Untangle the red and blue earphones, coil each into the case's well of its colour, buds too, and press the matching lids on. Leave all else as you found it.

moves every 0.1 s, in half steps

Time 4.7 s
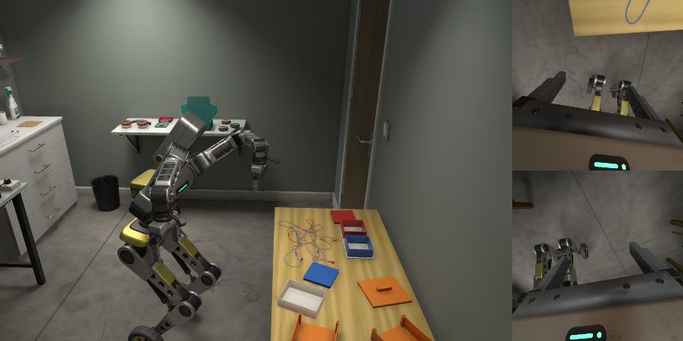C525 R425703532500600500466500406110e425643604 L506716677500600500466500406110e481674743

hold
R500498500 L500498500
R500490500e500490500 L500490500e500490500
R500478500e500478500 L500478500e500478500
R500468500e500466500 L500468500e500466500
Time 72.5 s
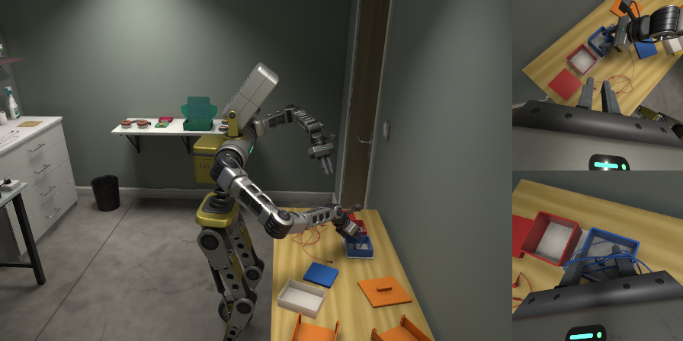C525 R611738599558577525547494412053e524681541 L584684648529582451414500449016e548643744

R503532488475496527497
R502530489478496526500
R501524491479496525500
R501520491481498521500
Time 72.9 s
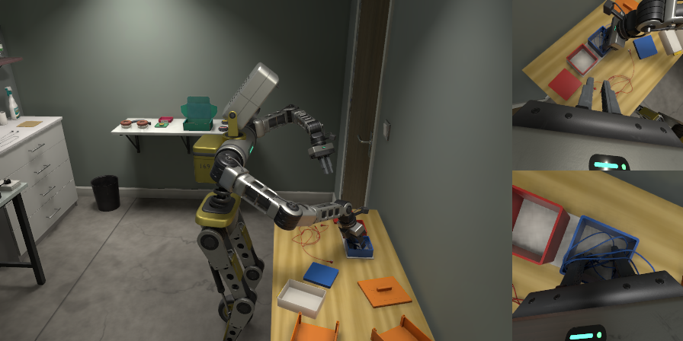C525 R611744597541591512552488415050e531678549 L584684648529582451414500449016e548643744

R500514493485498514500
R500508496490498508500
hold
hold
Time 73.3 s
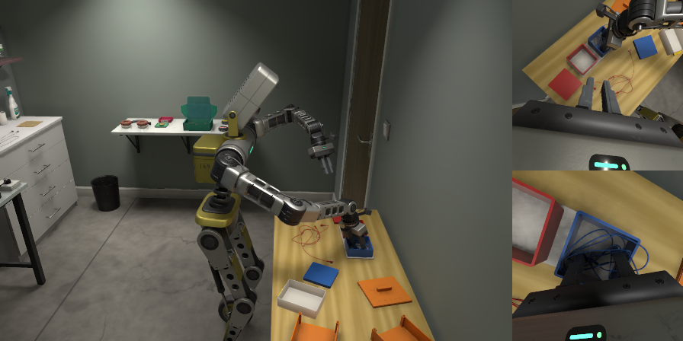C525 R611746596533594506554486417050e534677554 L584684648529582451414500449016e548643744

R500500500
R500500500500500500490
R500500500500500500490
R500500500500500500490
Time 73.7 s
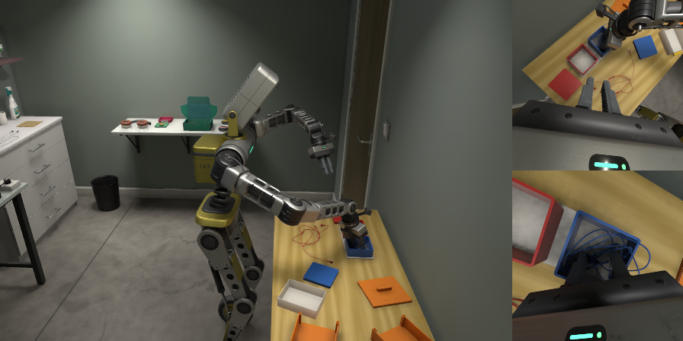C525 R611746596533594506554486417040e534677554 L584684648529582451414500449016e548643744

hold
hold
hold
hold
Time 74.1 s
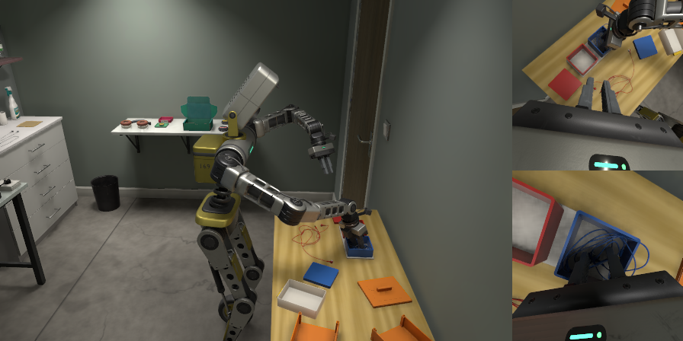C525 R611746596533594506554486417032e534677554 L584684648529582451414500449016e548643744

hold
hold
hold
hold
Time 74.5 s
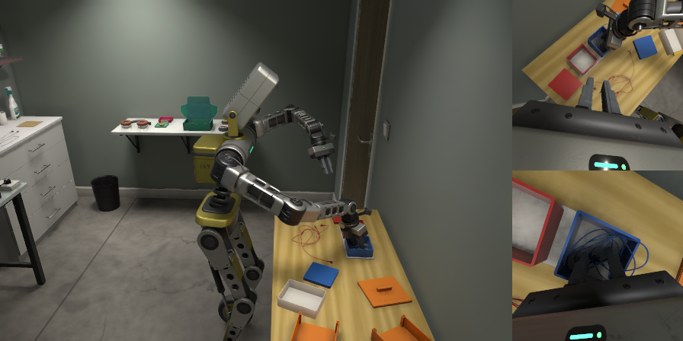C525 R611746596533594506554486417032e534677554 L584684648529582451414500449016e548643744

hold
hold
hold
hold
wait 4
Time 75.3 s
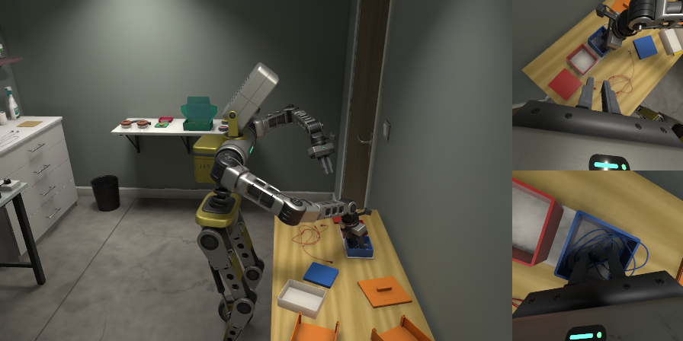C525 R611746596533594506554486417032e534677554 L584684648529582451414500449016e548643744

hold
hold
hold
hold
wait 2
